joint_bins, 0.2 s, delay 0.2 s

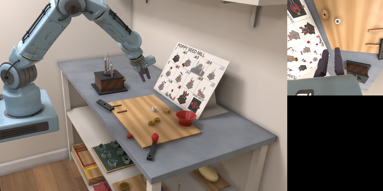R joints 49 38 49 111 -62 34 -65, 586 -118 173, 37 0 -93, -93 1 -37, 17. Torso joints 585. Camera 16 -1249 644, 41 82 -40, 90 -44 2

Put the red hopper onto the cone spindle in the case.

141 145 124 115 124 113 115 63 128
